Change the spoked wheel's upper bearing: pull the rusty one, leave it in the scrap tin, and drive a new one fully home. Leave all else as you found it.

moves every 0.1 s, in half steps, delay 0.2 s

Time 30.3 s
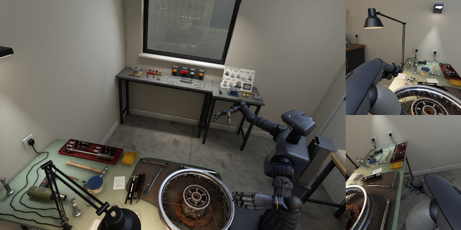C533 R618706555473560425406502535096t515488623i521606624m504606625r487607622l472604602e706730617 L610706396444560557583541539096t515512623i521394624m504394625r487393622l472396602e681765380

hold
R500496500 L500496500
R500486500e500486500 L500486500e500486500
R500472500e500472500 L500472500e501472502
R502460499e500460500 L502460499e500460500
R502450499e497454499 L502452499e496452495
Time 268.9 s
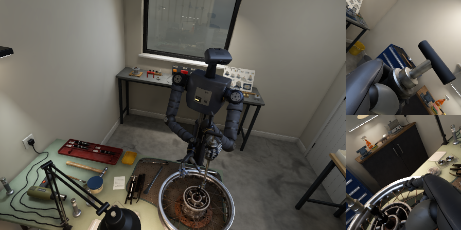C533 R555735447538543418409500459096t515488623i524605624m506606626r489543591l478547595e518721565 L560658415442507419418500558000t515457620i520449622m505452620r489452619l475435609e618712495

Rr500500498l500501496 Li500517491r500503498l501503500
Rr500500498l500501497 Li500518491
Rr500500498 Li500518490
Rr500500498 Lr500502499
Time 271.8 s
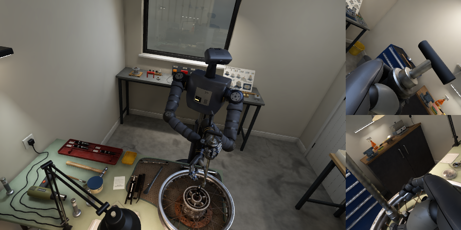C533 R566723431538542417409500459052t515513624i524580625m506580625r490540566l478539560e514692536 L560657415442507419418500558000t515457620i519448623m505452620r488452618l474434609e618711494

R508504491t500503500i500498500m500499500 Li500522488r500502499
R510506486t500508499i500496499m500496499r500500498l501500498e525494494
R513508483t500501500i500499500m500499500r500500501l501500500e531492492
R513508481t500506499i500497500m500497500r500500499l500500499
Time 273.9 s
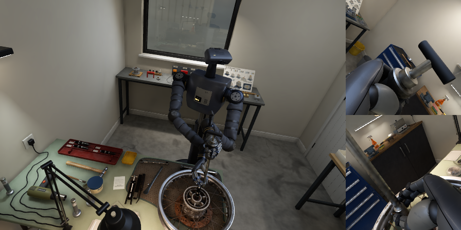C533 R570726425538543418409500459017t515531624i524562626m506563625r490540564l479539558e523688533 L560657415442507419418500558000t515457620i519448623m505452620r488452619l474434609e618711494

Rl500500498
Rr500500497l500500498
hold
Rr500501497l500501498
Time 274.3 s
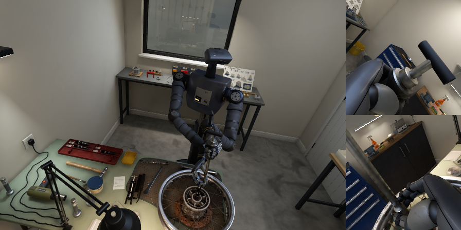C533 R570726425538543418409500459016t515531624i524562626m507562625r490540560l479540555e524688533 L560657415443507419418500558000t515457620i519448623m505452620r488452619l474434609e618711494

R499498504
Re497510505
R495498504r499501499l500501499 L500494506
R493500504e496514508 L498494507
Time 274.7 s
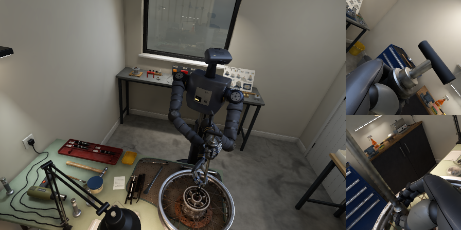C533 R570726425538543418409500459016t515531624i524562626m507562625r491541557l479540552e524688533 L560657415442507419418500558000t515457620i519448623m505452620r488452619l474434609e618711494

R491498503e497514509 L496494506
R489500506r500502499l500501499e494512508
R489500504e494512508 L498496507
R489500504e494512508 L499496509
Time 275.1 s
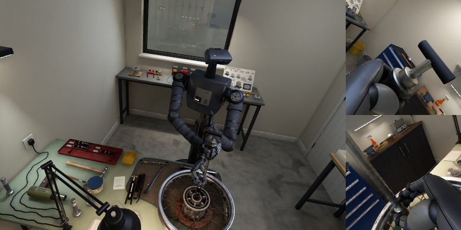C533 R568726424538543418409500459016t515531624i524561626m507562625r490541557l478541552e523691534 L559657415442507419418500558000t516457620i519448623m505452620r488452619l474434609e617711494

R489500504 L498496507
R491500505
R493498504 L500494506
R495498504 L500494506
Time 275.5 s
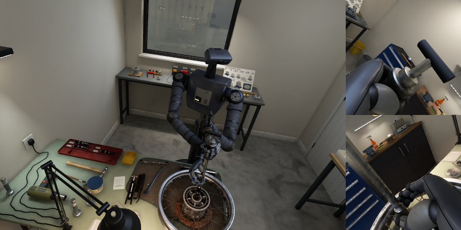C533 R566727425538543418409500458016t515530624i524561626m507562625r490543556l478542551e522693535 L559658416442507418418500558000t516457620i519448623m505452620r488452619l474435609e617712495

hold
Rt503515495m499494497
hold
hold
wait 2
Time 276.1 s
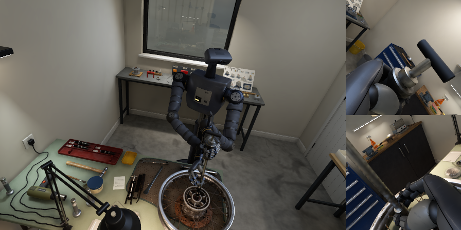C533 R565727425538543418409500458016t515530624i524561626m506562625r490543556l478542551e521694536 L559658416442506418418499558000t516457620i519448623m505452620r488452618l474435609e617712495

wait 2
R499498503 L502494506
R499500503 L502498506
R499500504 L502500506
R501502504 L502502506
R501502504 L502506506
R501500504 L500506506e511502501
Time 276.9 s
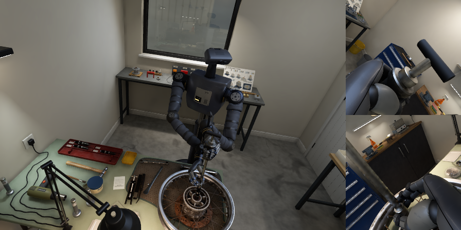C533 R565728424538543418409500459016t515530624i524561625m506562625r490543556l478542551e521694536 L559659416442506419418499558000t516457620i519448623m505452620r488452618l474435609e617712496

R501498504 L500506506e510500499
R502498506 L503506501e508502499
R501500504 L503508497e506502500
R501500502 L503506495e504500499
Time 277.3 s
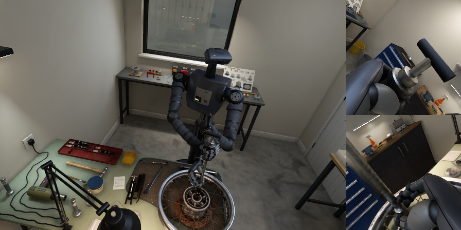C533 R565729425537543418409500459016t515530624i524561626m506562625r490543556l478542551e522694536 L559661417442506418418500558000t516457620i519448623m505452620r488452618l474435609e618713497

Le504500499
R501500504 L501500497
hold
Lt506466480i500523488r500501500l502502500
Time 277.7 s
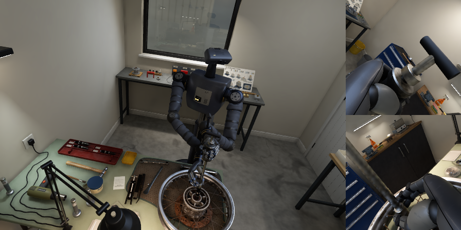C533 R565730425538542418409500459016t515530624i524561626m506562625r490543556l478542551e522694536 L559662417443506418418500558000t516457620i519448623m505452620r488452618l474435609e619714497

hold
Rt502512497i499494498m500496499
Rt501504499i500498499m500498499 Li500524487
Rt500499500i500501500m500501500
Rt500498500i500502500m500502500
Rt500497500i500503500m500503500
Rt500496500i500504500m500504500
Rt500488500i499513499m500512500r500498504l500498503
Ri499513500m500511500r500499504l501497505
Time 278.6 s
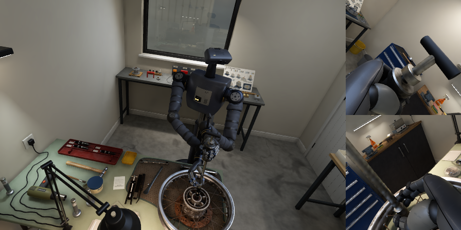C533 R565730425538542418409500459021t515528624i524564626m506565625r490543556l478542551e522694536 L559662417443506418418500558000t517457621i519449623m505453620r488452619l475435609e618714497

Rm500509500r500498507l500499503
Rl501499505
Rr500500504
Rt500499500r500500502l501499504
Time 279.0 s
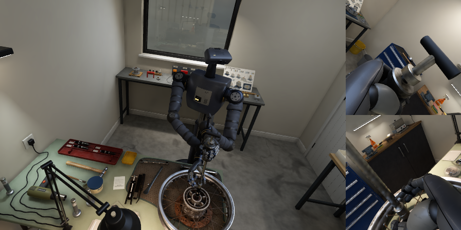C533 R565730425538542418409500459045t515517624i524577626m506576625r490541560l478540555e522694536 L559662417443506418418500558000t517457621i519449623m505453620r488452619l475435609e619714497

Rr500500502l500500502
R497498509
R492496521r500500501e476520516
R483496537e461532528 Lt505466480i500523487
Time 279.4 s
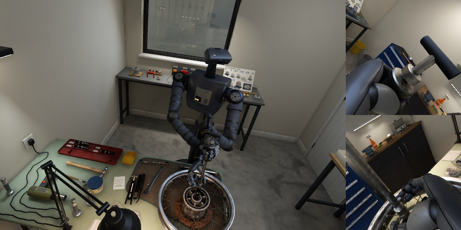C533 R565730425538542418409500459047t515516624i524578626m506578625r490541565l479539559e522694536 L559662417443506418418500558000t517457621i519449623m505453620r488452619l475435609e619714497

R475494552
R471490566
R470490575e437532550
R471492571e449536555
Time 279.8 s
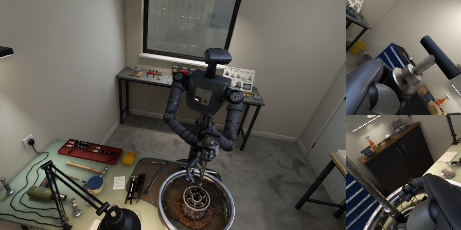C533 R561729433538543418409500459047t515516624i524578626m506578625r490541565l478539559e514700541 L559663417443506418418500558000t516457621i520449623m505453620r488452619l475435609e618714497

R473492559
R482494542
R490496527
R496498512
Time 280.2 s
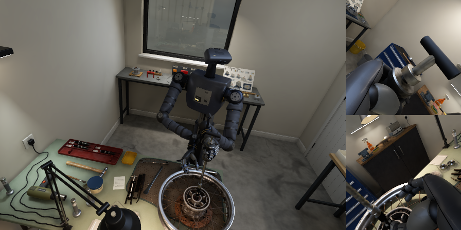C533 R555726448538542418409500459047t515516624i524578626m506578625r490541565l478539559e502706552 L559662417443506418418500558000t516457621i520449623m505453620r488452619l475435609e618714497

hold
hold
hold
hold
R502502499
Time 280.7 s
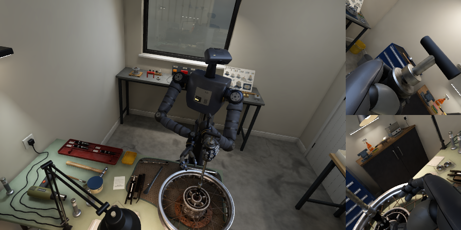C533 R553726452538542418409500459047t515516624i524578626m506578625r490541565l478539559e499707555 L559662417443506418418500558000t516457621i520449623m505453620r488452619l475435609e618714497

R503502497
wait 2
Lt504466480i500523487r501502500l503502499
hold
R499498503t500493500i500506500m500507500
R494494508498500501500t500486500i500514500m500514500 Ll501500500
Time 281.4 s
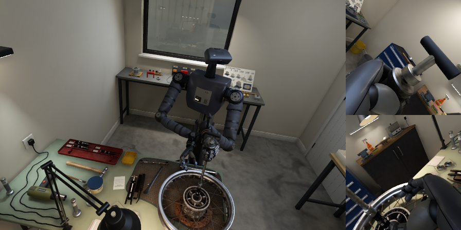C533 R553726451538542418409500459047t515516624i524578626m506578625r490541565l478539559e500707554 L559662417443506418418500557000t516457621i520449623m505453620r489452619l475435609e618714497

R487486519496500499500
R481476532495500497500
R472466543492500496500e458498531 L501502497503502495500
R463458554490500495500e459514554 L501506497503508495500
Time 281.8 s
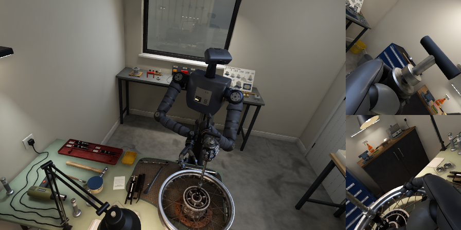C533 R551724454538540417409500458072t515504624i524591626m506591625r490541565l478539559e497708556 L559662417443507418418500557000t516457620i519449623m505453620r489452620l475434609e618714497

R459452562490500495500e473534576 L499516498504516494500
R458450564490502495500e473528576 L497528499504526494500
R459450560488502496500e463508561 L498538501504536494500e578508508
R466460551489502497500e463496548 L496548501504546494500e597502508
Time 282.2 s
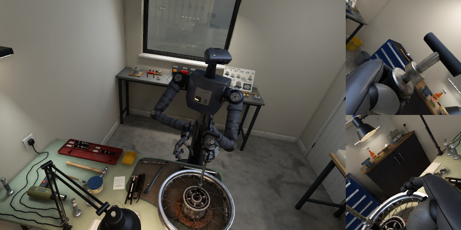C533 R543714467539534414409500459075t515502624i524592626m506592625r490541565l478539559e490711568 L558665417436507423423500564000t516457620i519449623m505453620r489452620l475434609e621715498

R473470539492500496500e470494535 L494554502504550494500e609490506
R483480525495500497500e480496523 L496554506502552493500e613476498
R490488514 L496556506502554493500e613462492
R496496506 L496558506504554494500e606446484
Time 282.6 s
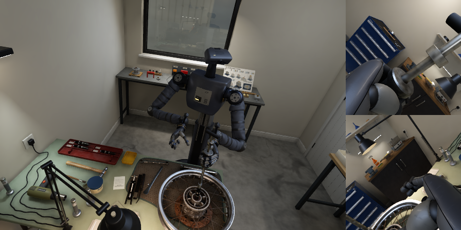C533 R536705477539527412409500459075t515502624i524592626m506592625r490541565l478539559e482711579 L556676420414508449449500586000t516457620i519449623m505453620r489452620l475434609e640715500

R498500501499500498500 L496562506504554494500e599428474
L496566508502554493500e585410459
L496568508502552493500e567396448
L499566504503546495500e538392443
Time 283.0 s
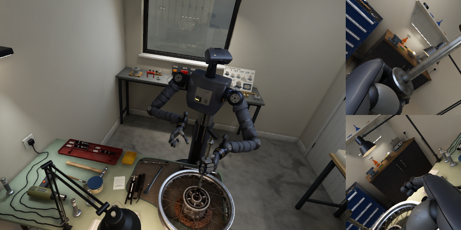C533 R536704478539526412409500460075t515502624i524592626m506592625r490541565l478539559e481711581 L555689423401509487486499599000t516457620i519449623m505453620r489451620l476434609e661706498

L501562504501542496500e512404441
L501566504499544496500e492410437
L503580509501554491500e475420437
L508570506503544489500t505466481l500501500e470448455
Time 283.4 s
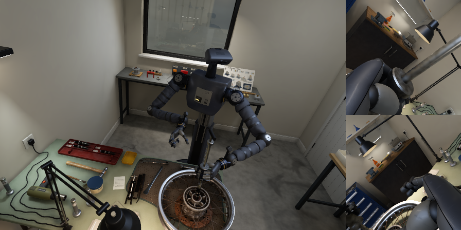C533 R536704478539526412409500460075t515502624i524592626m506592625r490541565l478539559e481711581 L555700425401508513513499599000t516457620i519449623m505453620r489452620l476434609e669691490

L501532502500524494500e475480475
L498508501e484488482
R497498503 L497506499498504494500e490492489
Le494496494
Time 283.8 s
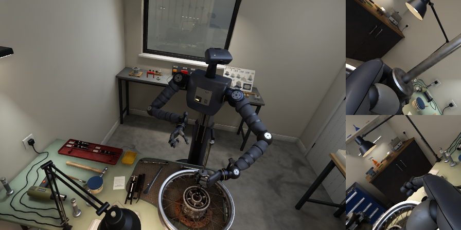C533 R535705478539526412409500460075t515502624i524592626m506592625r490541565l478539559e481711581 L556712428408510538538497592000t516457621i520449623m505453620r489451620l476434609e665681482

Lt505466480r500504498l499502500e494498496
Le494498496
Le496496495
R496502499 Ll500503499
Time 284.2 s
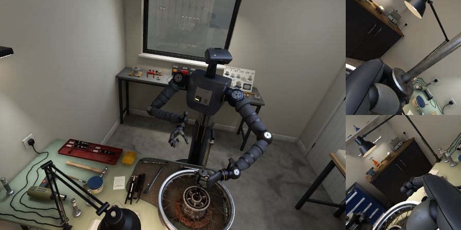C533 R535704478539526412409500460075t515502624i524592626m506592625r490541565l478539559e481711581 L556712428409511539539497592000t516457621i520449623m505453620r489451620l475434609e664680481

hold
R496500499
hold
R497500499
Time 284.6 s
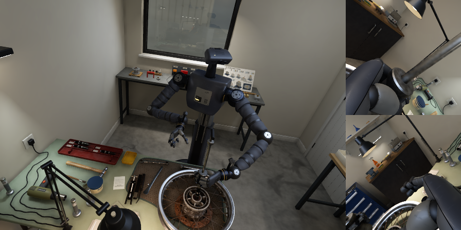C533 R535705478539525412409500460075t515502624i524592626m506592625r490541565l478539559e480711581 L556712428409511539539497592000t516457621i520449623m505453620r489452620l475435608e664680481

hold
L497510497497500499500t503478490i500514493m500501500r500502499l500501500
Lt500496499i500503499m500501500r500501500l500501500
Lt499501500i499499500m500499500r500499500l500499500
L497508499499500498500t498502500i499498500m500497500r500497500l500497500
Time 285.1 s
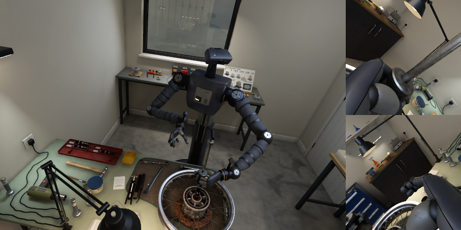C533 R535704478539525412409500460075t515502624i524592626m506592625r490541565l478539559e480711581 L556712428409510539539498592000t517458621i520449623m505453620r489452619l475435608e664681481

Lt499502499i499496500m500495500r500495500l500495500
Lt500506501i500493501m500490502r500489501l500493500
Lt499519502i500482502m500480504r499479502l499487501
Lt499527502i501474502m500474504r499477502l498475498
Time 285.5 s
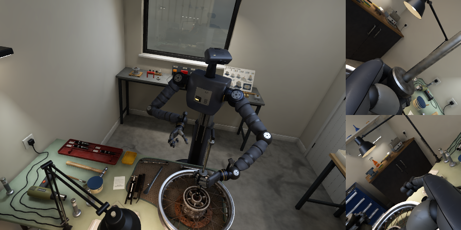C533 R534704478539525412409500460075t515502624i524592626m506592625r490541565l478539559e480711581 L556713428409511539539499592000t516461622i520447623m505450620r489450619l475432608e664681481

Lt499530502i501470502m500473504r499474502l497476496
L500498500t500523501i501477501m500475502r499476500l499484496
Lr500483500l500496499
L500500500i500495499m500491500r500490499l500503502
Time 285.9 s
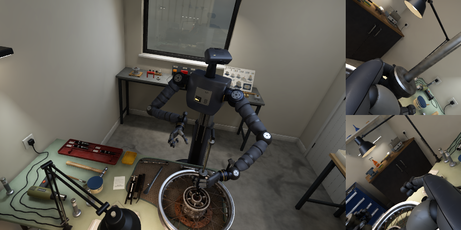C533 R534705478539526412409500460075t515502624i524592626m506592625r490541565l478539559e480711581 L556714428409511539539498592049t515486624i520420626m505424624r488424622l473408607e664681481

Ll500503502
hold
hold
hold
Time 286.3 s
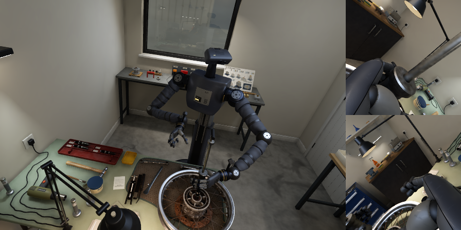C533 R534705478539526412409500460075t515502624i524592626m506592625r490541565l478539559e480711581 L556714428409511539539498592077t515500624i521407625m504407625r488407621l472405607e664681481

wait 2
L504500499
L511498496
L526496489
L544494481
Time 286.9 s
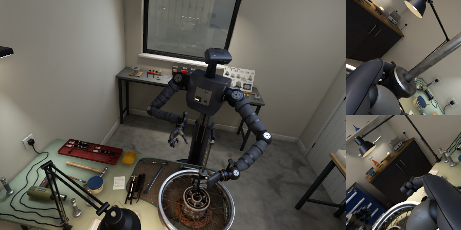C533 R534705478539526412409500460075t515502624i524592626m506592625r490541565l478539559e480711581 L556714428409511539539498592077t515500624i521407625m504407625r488406621l473407608e664681481

L559492474
L574490469
L576490469
L570490470
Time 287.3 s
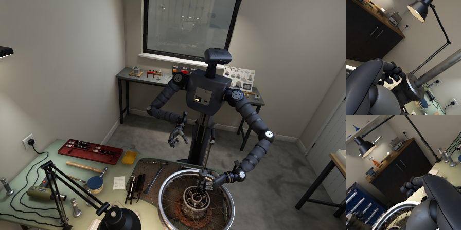C533 R534705478539526412409500460075t515502624i524592626m506592625r490541565l478539559e480711581 L565712424409511539539498592077t515500624i521407625m504407625r488406621l473407608e667678482

L556492477
L537496484
L522498491
hold
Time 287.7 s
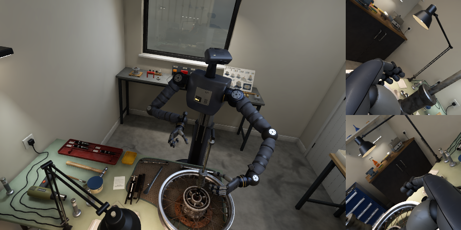C533 R535704478539526412409500460075t515502624i524592626m506592625r490541565l478539559e480711581 L580710417409511539539498592077t515500624i521407625m504407625r488406621l473407608e671675483

hold
hold
hold
hold
L499502498
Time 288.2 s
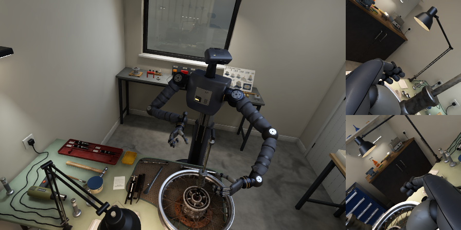C533 R534705478539526412409500460075t515502624i524592626m506592625r490541565l478539559e480711581 L583710416409511539539498592077t515500624i521407625m504407625r488406621l473407608e671674483

L499502496
L499502496
hold
hold
hold
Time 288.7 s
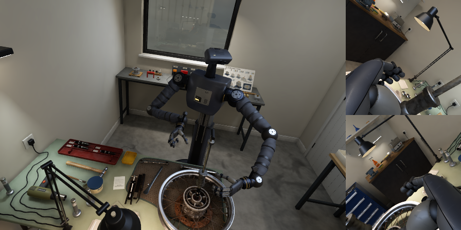C533 R535705478539526412409500460075t515502624i524592626m506592625r490541565l478539559e480711581 L583711415409511539539498592077t515500624i521407625m504407625r488406621l473407608e670675482

R500494500e500494500 L498492501e499486496
R500480500e500480500 L498478501e499472496
R500464500e500464500 L500462500e502464499
R501452502e499458498 L501452502e503456501
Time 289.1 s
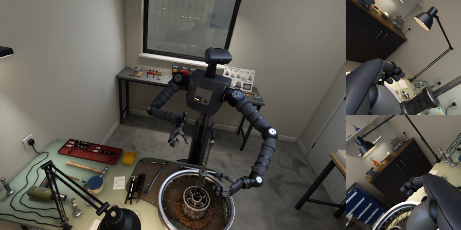C533 R535703478539526412409500460075t515502624i524592626m506592625r490541565l478539559e480710581 L583709415409511539539498592077t515500624i521407625m504407625r488406621l473407608e670674482

R501448502e499458498 L501448502e504452501
R500454500e499460498 L501456502e503458501
R500460500e500460500 L502460499e500462500
R500460500e500460500 L500460500e500460500
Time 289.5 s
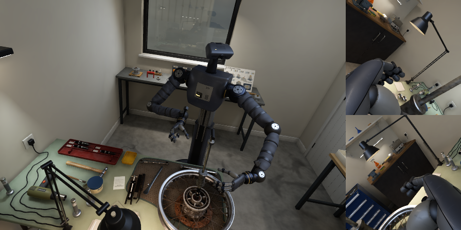C533 R535693478539526412409500460075t515502624i524592626m506592625r490541565l478539559e480702581 L583699416409511539539498592077t515500624i521407625m504407625r488406621l473407608e671664482

R500462500e501460502 L500462500e497460499
R498466501e499460503 L500466500e496462499
R499476503e499464504 L500476500e494470500
R501490502 L500488500
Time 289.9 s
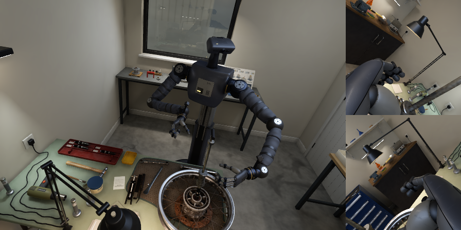C533 R535684478539526412409500460075t515502624i524592626m506592625r490541565l478539559e480693581 L583690415409511539539498592077t515500624i521407625m504407625r488406621l473407608e671655482

L498498501
R499500498
hold
hold
